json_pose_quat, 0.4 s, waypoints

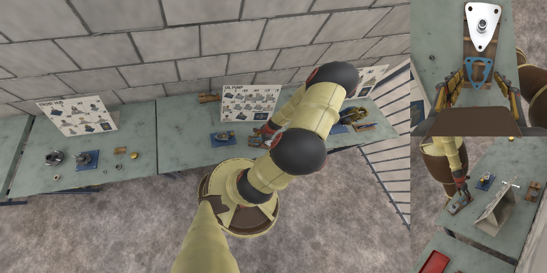R 348 -266 49, 0 0 -100, -98 18 0, 80. Base. Camera 33 181 1027, 37 -5 -93, -12 -99 0
{"arm": {"position": [0.348, -0.266, 0.049], "rotation": [0.000, 0.639, -0.769, -0.001], "gripper": 0.080}, "base": [0.000, 0.000, 0.000]}

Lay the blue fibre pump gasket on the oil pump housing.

{"arm": {"position": [0.347, -0.268, 0.032]}}
